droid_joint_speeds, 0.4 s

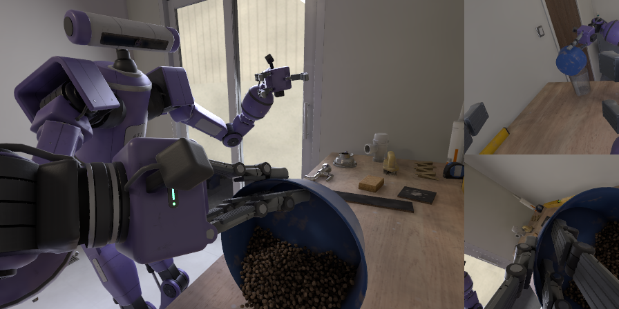R joints 49 48 29 74 -77 89 11, 657 -362 309, 51 84 -18, 23 -34 -91, 14. L joints 37 52 28 115 -67 68 -38, 527 211 425, 44 -89 -7, -89 -43 -14, 128. Torso joints 485. Camera 740 -631 424, -43 87 -26, 90 43 -5

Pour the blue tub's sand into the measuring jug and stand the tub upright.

[-0.01, -0.03, 0.07, -0.10, 0.10, 0.01, -0.04, 1.00, 0.00, 0.00, 0.00, 0.00, 0.00, 0.00, 0.00, 0.00, 0.000]
